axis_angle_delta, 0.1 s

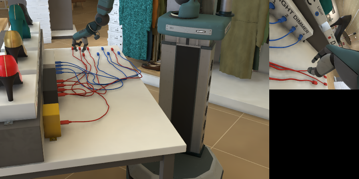R 62 -571 75, -23 -20 -95, 31 -94 12, 10, tips 15 29 124, 15 65 125, 6 44 74. Base. Camera 1583 372 628, -85 -34 -41, -38 93 2

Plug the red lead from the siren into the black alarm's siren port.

position: -2.7 -1.1 -0.1; rotation: -0.10 0.83 0.55 9.0; gripper: 1.0; thumb: 0.0 0.0 0.0; index: -0.1 -0.1 0.0; middle: 0.0 0.0 0.0
base: 0.0 0.0 0.0
